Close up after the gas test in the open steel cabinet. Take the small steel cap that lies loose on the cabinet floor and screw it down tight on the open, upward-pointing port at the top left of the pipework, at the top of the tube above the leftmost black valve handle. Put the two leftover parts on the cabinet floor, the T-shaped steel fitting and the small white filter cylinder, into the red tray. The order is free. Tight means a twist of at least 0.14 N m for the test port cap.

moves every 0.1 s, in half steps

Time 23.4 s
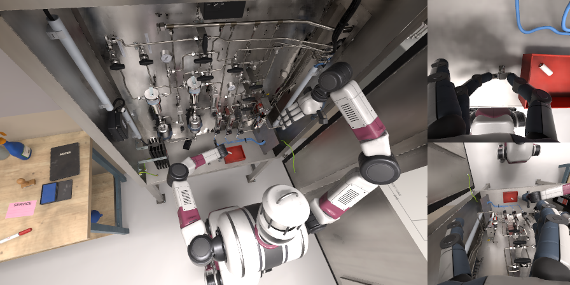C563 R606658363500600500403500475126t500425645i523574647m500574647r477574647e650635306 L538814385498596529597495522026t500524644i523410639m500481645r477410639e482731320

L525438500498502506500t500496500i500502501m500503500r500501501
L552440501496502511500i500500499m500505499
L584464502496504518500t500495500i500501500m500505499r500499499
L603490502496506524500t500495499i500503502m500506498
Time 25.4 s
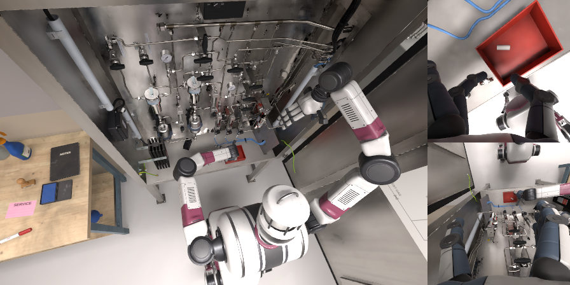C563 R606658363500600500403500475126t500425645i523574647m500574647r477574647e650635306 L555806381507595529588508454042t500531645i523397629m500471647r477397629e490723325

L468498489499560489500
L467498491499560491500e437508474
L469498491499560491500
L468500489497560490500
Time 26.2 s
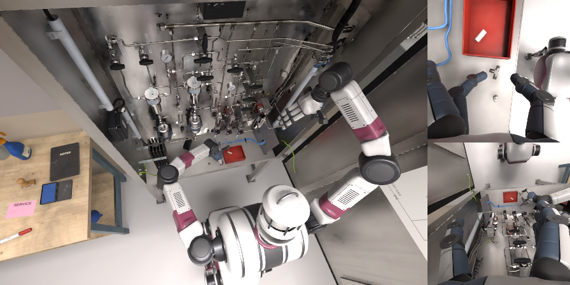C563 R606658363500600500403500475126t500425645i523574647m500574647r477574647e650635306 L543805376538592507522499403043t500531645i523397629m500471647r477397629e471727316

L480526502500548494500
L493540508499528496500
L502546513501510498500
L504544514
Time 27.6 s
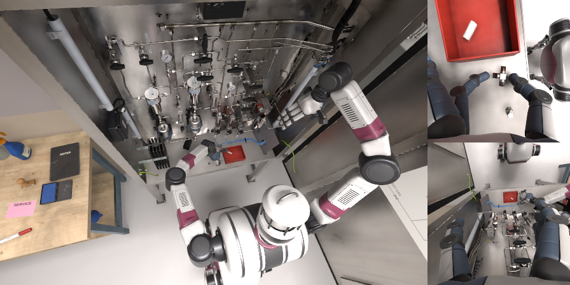C563 R606658363500600500403500475126t500425645i523574647m500574647r477574647e650635306 L543820380541591500505498400034t500527645i523397629m500476647r477397629e479739317

L502510501t500495500m500506500
L501504498t500495500
Lt500495500m500505500
Lt500495500m500505500
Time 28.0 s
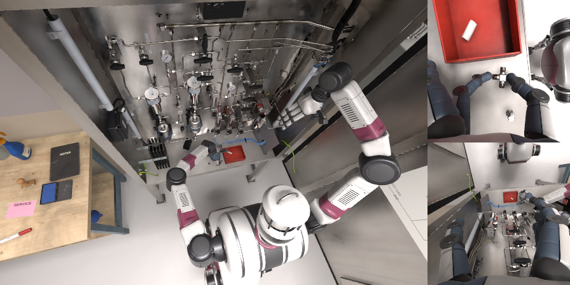C563 R606658363500600500403500475126t500425645i523574647m500574647r477574647e650635306 L544821380541591501505499400025t500523645i523397629m500480647r477397629e480739317

Lt500498499m500504499
Lt500495498i500503503m500510497r500503503
Lt500491497i500506505m500516494r500506505
Lt500490496i500506505m500517493r500506505
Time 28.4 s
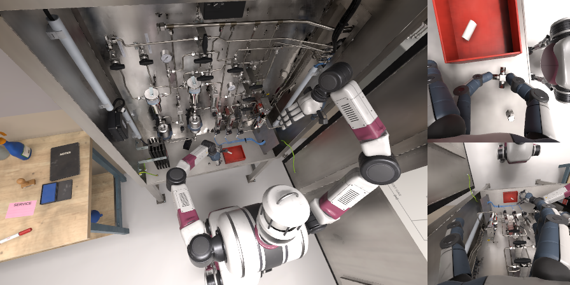C563 R606659363500600500403500475126t500425645i523574647m500574647r477574647e650635306 L544821380541591501505499400022t500522645i523399631m500482647r477399631e480739317

Lt500489497i500506505r500506505
L498498499i500506505m500516494r500506505
L498490499i500506505r500506505
L501474498499496502500t500491497i500507505m500514495r500507505
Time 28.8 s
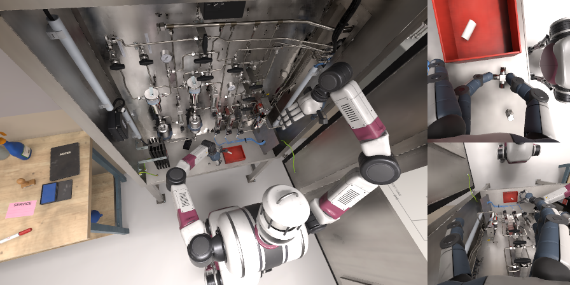C563 R606659363500600500403500475126t500425645i523574647m500574647r477574647e650635306 L543821380541591501505498400021t500521645i523407637m500482646r477406637e479739317

L502458494499488502500t500494498m500509497
L506442494499476504500t500495498i500501501m500507498r500502501
L513430494498462506500
L527440503497448508500i500499499m500508497r500501500
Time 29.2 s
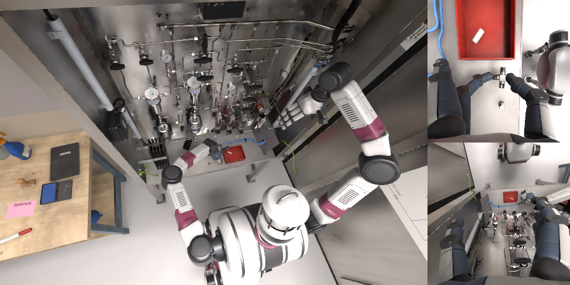C563 R606658363500600500403500475126t500425645i523574647m500574647r477574647e650635306 L545809379538592507522498402022t500521645i523410639m500482647r477411640e474730317

L538470513495440507500t500493498m500510497r500503502
L548494521496436505500t500492498m500512496r500505503
L550500521496434505500t500491497i500499499m500514495r500505503e553490525
L549498523496434505500t500490497m500515495
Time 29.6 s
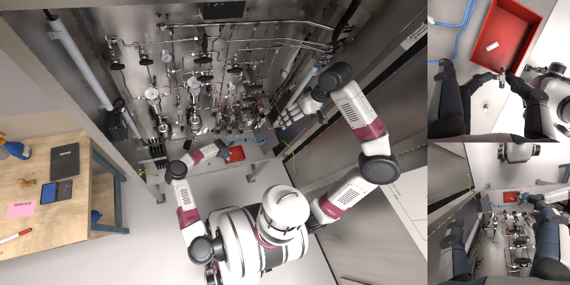C563 R606659363500600500403500475126t500425645i523574647m500574647r477574647e650635306 L553806382527594519562498422022t500521645i523414642m500482646r477415642e482724322

L549498523496434505500m500517494
L549502523496434505500r500502501
L549504523496434505500r500502501
L540518520498446506500t500489496
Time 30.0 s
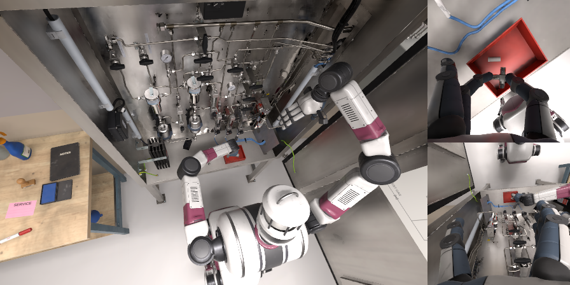C563 R606658363500600500403500475126t500425645i523574647m500574647r477574647e650635306 L563806388513596525591498459021t500521645i523416643m500482646r477417643e497723326

L524542510499468504500
L509556503499486502500
L502552501t500491497m500514495r500502501
L502540501t500492498m500512496
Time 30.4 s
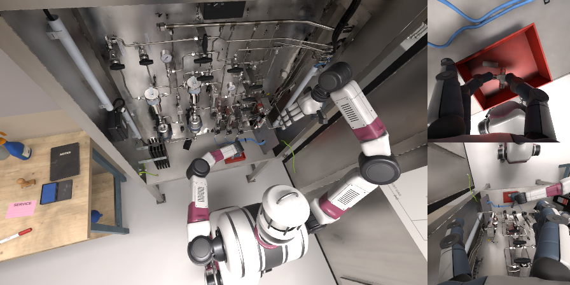C563 R606658363500600500403500475126t500425645i523574647m500574647r477574647e650635306 L566814389507596526596500473021t500521645i523416643m500482647r477418644e506729326

L502530501t500493498m500511496
L500520500m500512496
hold
Lt500491497m500513495
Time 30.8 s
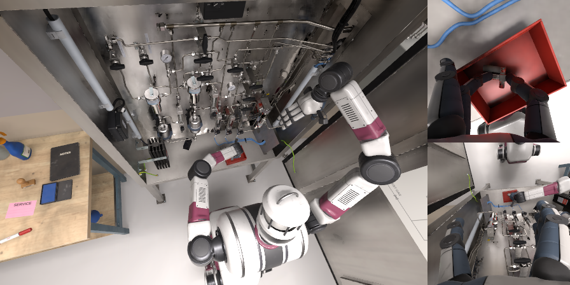C563 R606658363500600500403500475126t500425645i523574647m500574647r477574647e650635306 L567820389507596526596500473022t500521645i523415643m500482647r477420644e508731326

Lt500492498m500512496
L500500500t500495499m500507498
Lt500496499m500506498r500499499
Lt500499499i500498499m500502499r500500499
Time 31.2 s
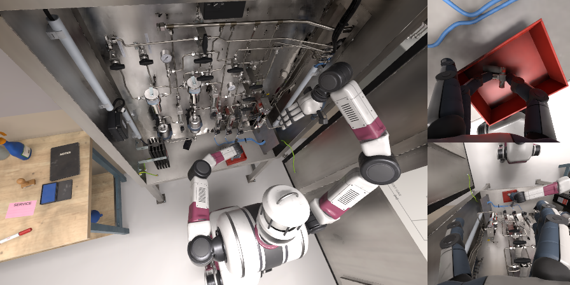C563 R606658363500600500403500475126t500425645i523574647m500574647r477574647e650635306 L567820389507596526596500473022t500522645i523416643m500482647r477420644e508732326

Lt500501500i500499500m500499500r500499500
Lt500502500m500498500r500500501
Lt500503500m500497500r500500501
Lt500504500m500496500
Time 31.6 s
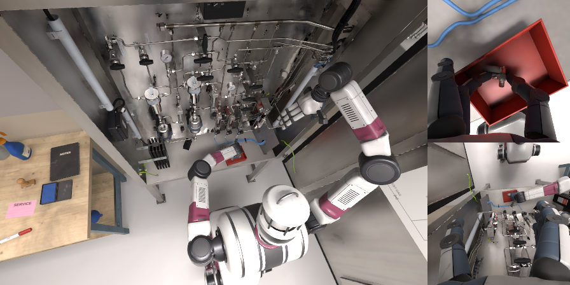C563 R606658363500600500403500475126t500425645i523574647m500574647r477574647e650635306 L567820389507596526596500473027t500523645i523415643m500479647r477419644e508732326

Lt500505500i500491494m500494500r500492495
Li500490493r500487492
Lt500502500r500488492
Li500492494r500486490
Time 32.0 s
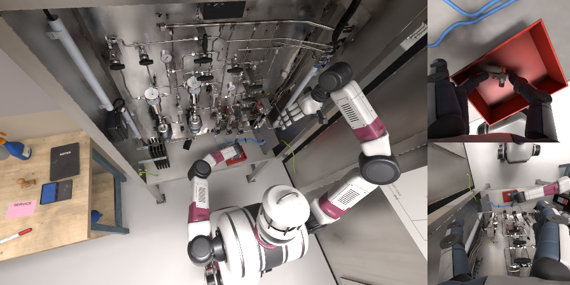C563 R606658363500600500403500475126t500425645i523574647m500574647r477574647e650635306 L567820389507596526596500473036t500528645i523407637m500474647r477408638e508732326

Li500491493
Lr500491492
L500494500i500495496r500493494
L500470500r500496496
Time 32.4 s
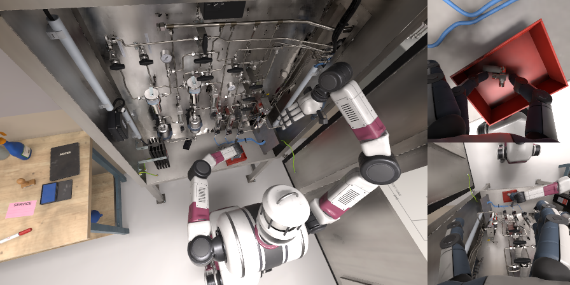C563 R606658363500600500403500475126t500425645i523574647m500574647r477574647e650635306 L567820389507596526596500473037t500528645i523399631m500473647r477401633e508731326

L496444499503500499500r500496496
L482430490511498499500r500498498
L466436476523496500500
L444464460539494499500e403460486
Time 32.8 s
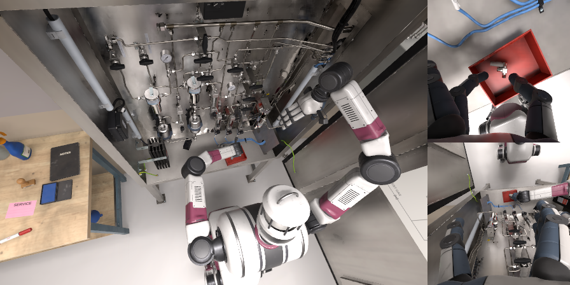C563 R606658363500600500403500475126t500425645i523574647m500574647r477574647e650635306 L563807387507594535597502475037t500528645i523398629m500473647r477398629e498721327

L427494447547494497500e391494473
L421510441553494495500e392528463
L422512439554494496500e402550453
L423512442554494496500e413566445
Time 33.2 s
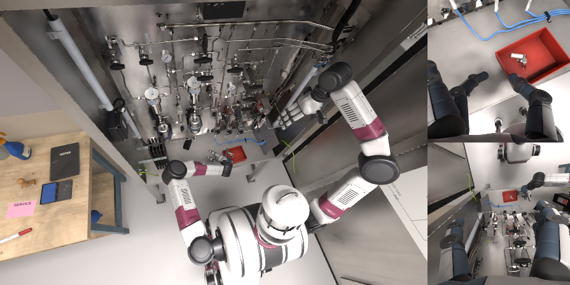C563 R606659363500600500403500475126t500425645i523574647m500574647r477574647e650635306 L547806376507575566598508481037t500528645i523397629m500473647r477397629e476724319

L423512442556494496500
L420516443556492496500
L425520449554492496500
L441532473543494498500
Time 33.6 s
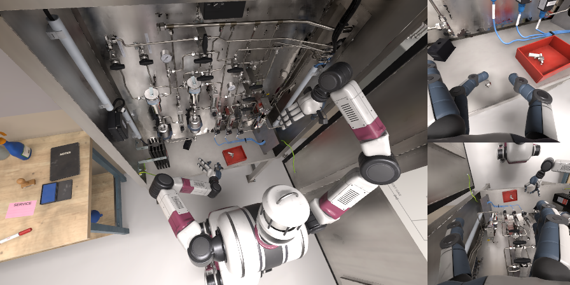C563 R606658363500600500403500475126t500425645i523574647m500574647r477574647e650635306 L531808365505543590599510489037t500528645i523397629m500473647r477397629e462739306

L463544498530496500500
L480546514515498501500
L493538519
L498520512
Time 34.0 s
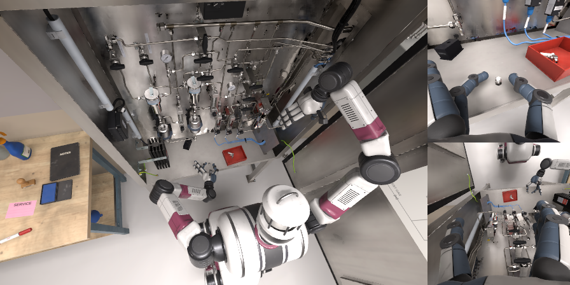C563 R606658363500600500403500475126t500425645i523574647m500574647r477574647e650635306 L526816367504531595599511492037t500528645i523397629m500473647r477397629e463747303

L499508504
hold
hold
hold
L499510504502500501500t500494500m500506500
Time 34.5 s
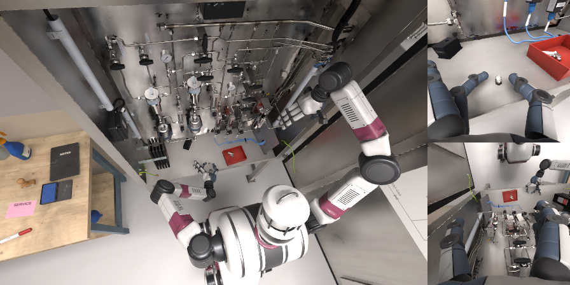C563 R606658363500600500403500475126t500425645i523574647m500574647r477574647e650635306 L526817367504531595599511492037t500528645i523397629m500473647r477397629e464747303

L497518508
L499520510m500506500
L501516511t500494500m500506500
L500510506t500494500m500506500
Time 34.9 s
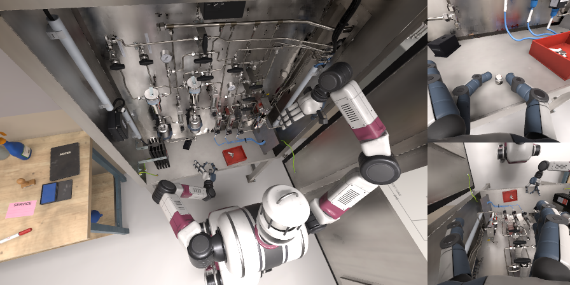C563 R606658363500600500403500475126t500425645i523574647m500574647r477574647e650635306 L526821369504530595599512493023t500521645i523397629m500481647r477397629e465749304

Lt500494500m500506500
Lt500494500m500506500
Lt500494500m500506500
Lt500494500m500506500
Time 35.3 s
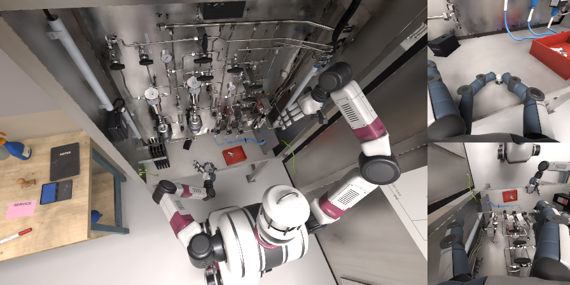C563 R606658363500600500403500475126t500425645i523574647m500574647r477574647e650635306 L526821370504530595599512493010t500515645i523397629m500487647r477397629e466750304

Lt500494500m500506500
Lt500496498i500501501m500508496r500501501
L500496500t500492496i500504504m500514493r500506505
L500478500t500489494i500506505m500520490
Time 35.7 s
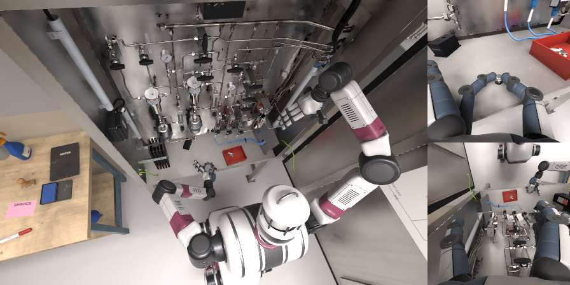C563 R606658363500600500403500475126t500425645i523574647m500574647r477574647e650635306 L526820369504530595599512493007t500514645i523399631m500489647r477400632e465749304

L495456502i500507506m500518491r500506505
L478434509t500488495i500506505m500518492r500506505e462454493
L462424517t500493497i500506505m500512495r500506505e451444487
L470448513i500507505r500507505
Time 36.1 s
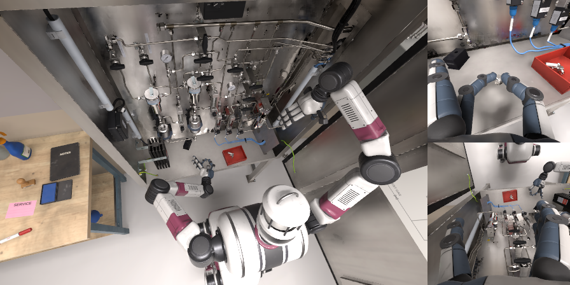C563 R606658363500600500403500475126t500425645i523574647m500574647r477574647e650635306 L520807372503530595599512493007t500513645i523407637m500489647r477407637e459741303

L490480505r500506504
hold
Lt500492497i500503502r500504502
hold
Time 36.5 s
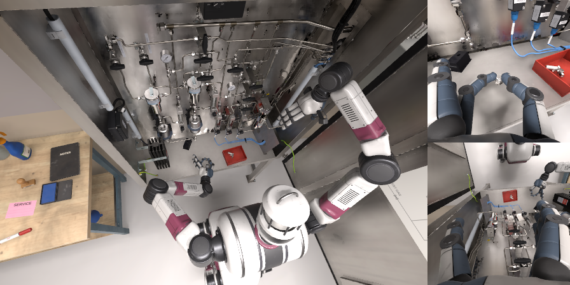C563 R606658363500600500403500475126t500425645i523574647m500574647r477574647e650635306 L520806372504530595599512493007t500513645i523411640m500489647r477413641e457739302

R501496498 L500496500r500504502
R501484496e495484490 L499484502r500505502e506474506
R502468494502500501500e491464482 L499468502502500501500e514450509
R500456494e488452479 L499454502r500505502e517434506
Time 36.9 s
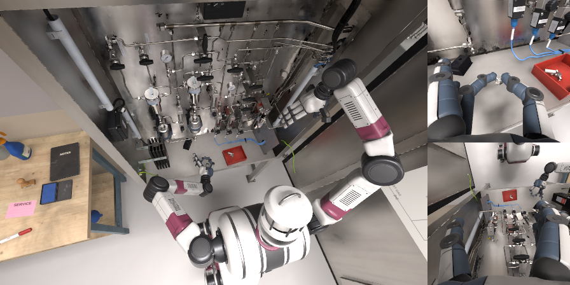C563 R606653362500600501403500475126t500425645i523574647m500574647r477574647e649632304 L520801372504529596599512493007t500513645i523413641m500489647r477419643e458734303

R501450496e482450485 L501448498r500504502e514432503
R499448504e480452491 L500448500e511432504
R498454506e485454495 L500456500e512440502
R499458502e489454496 L500458500e510444501
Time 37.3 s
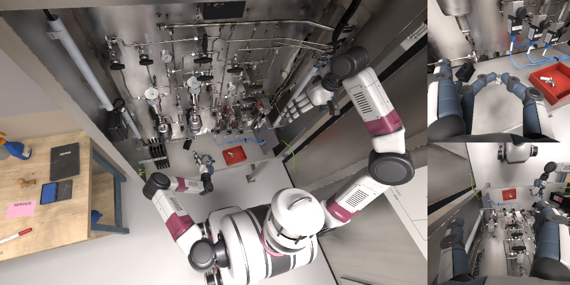C563 R606643362500600501403500475126t500425645i523574647m500574647r477574647e645622302 L520791372504530595599512493007t500513645i523413641m500489647r477422645e461720304

R500462500e493456495 L500462500498500499500e510450501
R499462502e492458497 L500462500e508450501
R499462504e492458497 L500464500e508452503
R499462502500500500500e492458497 L500462500e508454503
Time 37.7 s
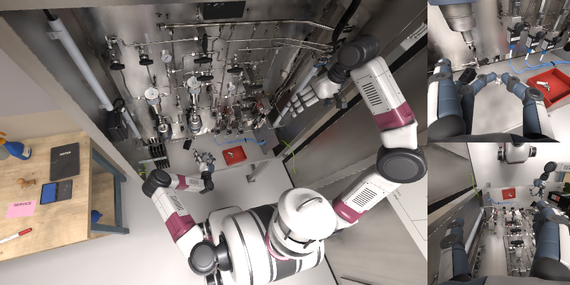C563 R606635362500600501403500475126t500425645i523574647m500574647r477574647e644613301 L520782372504530595599511492007t500513645i523413641m500489647r477422645e463709304

R501464503e494458498 L500464500e508456503
R501462503e494458498 L501462498e507454505
R499462502e494458498 L500462500e507454505
R498464499498500499500e495458496 L500464500e508454507
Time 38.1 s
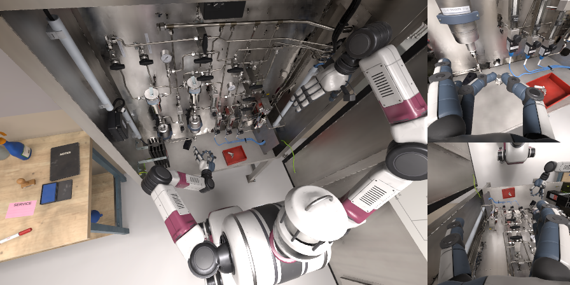C563 R606627363500600500403500475126t500425645i523574647m500574647r477574647e643604301 L520774372504530595599511492007t500513645i523413641m500489647r477422645e464700305

R500472500e500456494 L500472500e510460508
R500484500500500500500e501468492 L500484500e510472508
hold
hold
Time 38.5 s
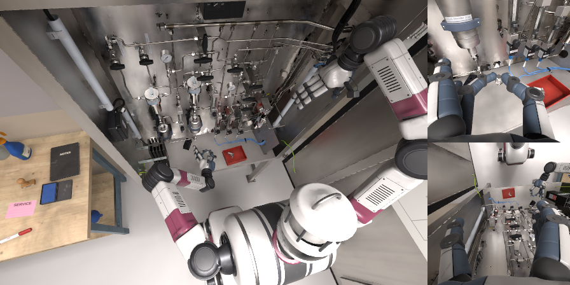C563 R606624363500600500403500475126t500425645i523574647m500574647r477574647e643598299 L520772372504530595599512492007t500513645i523413641m500489647r477422645e466694306

hold
hold
hold
E503497
E520479
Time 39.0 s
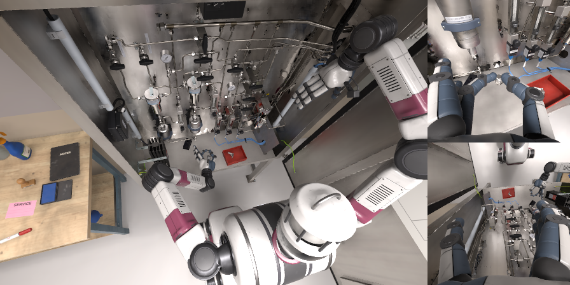C563 R606624363500600500403500475126t500425645i523574647m500574647r477574647e642598299 L520772372504530595599512492007t500513645i523413641m500489647r477422645e466694306

E546452
E569428
E574424
E556442
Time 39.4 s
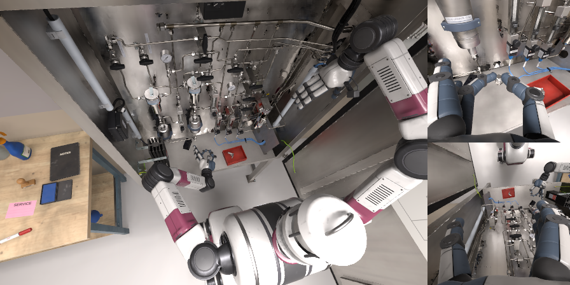C563 R606624363500600500403500475126t500425645i523574647m500574647r477574647e642598299 L520772372504530595599512492007t500513645i523413641m500489647r477422645e466694306

hold
hold
hold
hold
hold
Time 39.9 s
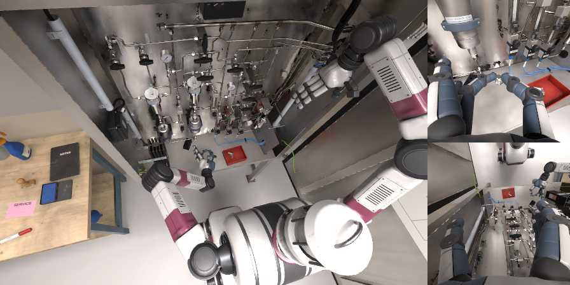C563 R606624363500600500403500475126t500425645i523574647m500574647r477574647e643598299 L520772372504530595599512492007t500513645i523413641m500489647r477422645e466694306

hold
L498458499501482498500
L497416497501462498500
L497392495501452498500t500491497
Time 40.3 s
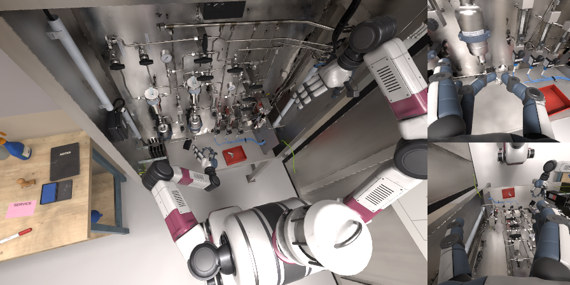C563 R606624363500600500403500475126t500425645i523574647m500574647r477574647e642598299 L519761372488530595599510509007t500513645i523413641m500489647r477422645e467691307

L497386495500448497500t500490496m500515494
L495380496503444497500t500488495m500517492
L494378498503444497500t500487494m500520491
L493380497501444498500t500485493m500522489
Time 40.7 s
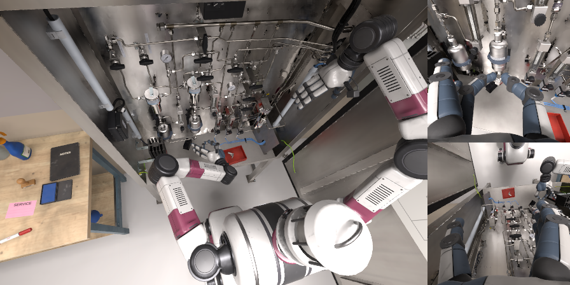C563 R606624363500600500403500475126t500425645i523574647m500574647r477574647e642598299 L517736371454530584589508546006t500513645i523413641m500489647r477422645e472684312

Re501500498 L494382498501446498500t500484493m500524488e553436530
L491382498501446498500e580372532
L484376500501444498500e591334518
L477372500503442500500e581340496
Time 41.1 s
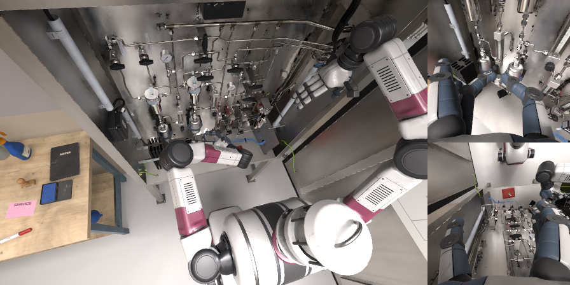C563 R606624363500600500403500475126t500425645i523574647m500574647r477574647e642598299 L514711370426530561565507576006t500512645i523413641m500489647r477422645e486661317

L472372500503444497500e566364479
L462370500503456497500e549372462
L455368502501468498500e537370442
L446368500t500489496m500518492r500501500e526368423
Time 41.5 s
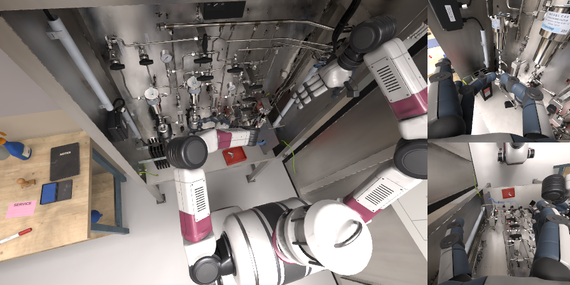C563 R606624363500600500403500475126t500425645i523574647m500574647r477574647e642598299 L505685370413531538541505591006t500512645i523413641m500489647r477422645e497634309

L442368499t500488495m500520491e518374409
L433370500t500486494m500522489e509390404
L431372503500502500500t500484493m500524488r500499500e487422415
L428374503t500488495m500518492e464450427
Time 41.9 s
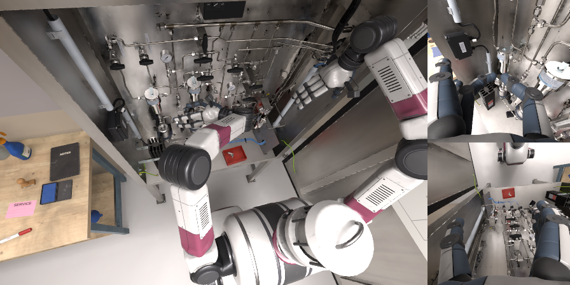C563 R606624362500600500403500475126t500425645i523574647m500574647r477574647e643597299 L491657370413531538541505591006t500513645i523413641m500489647r477422645e498611291

L424378505500502500500t500491496m500515494r500500501
L422380504500502500500t500489495m500517492r500501500
L422380504500502500500t500487494m500520490e454488455
L420382510t500486494m500523489e458496469
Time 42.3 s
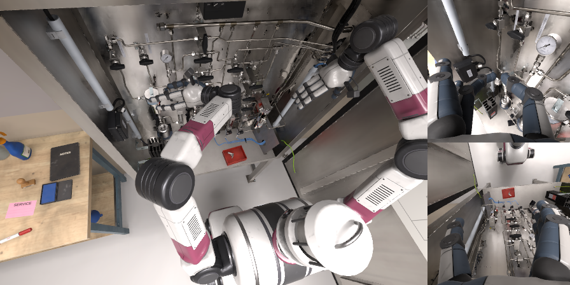C563 R606624362500600500403500475126t500425645i523574647m500574647r477574647e643598299 L475632371414532539543505590006t500513645i523413641m500489647r477423645e489606279

L415386519502502501500t500485493m500525487r500499500
L412392529502504501500r500499500
R502500501 L411398533
L420412535
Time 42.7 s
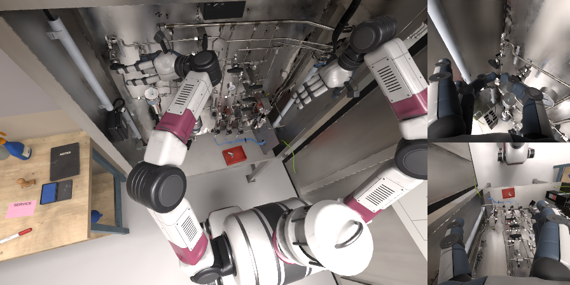C563 R606624363500600500403500475126t500425645i523574647m500574647r477574647e643598299 L456609376414532540544505590006t500513645i523413641m500489647r477422645e484607278

L430430536500502503500
L444448534500504503500
L455460530
L468472523
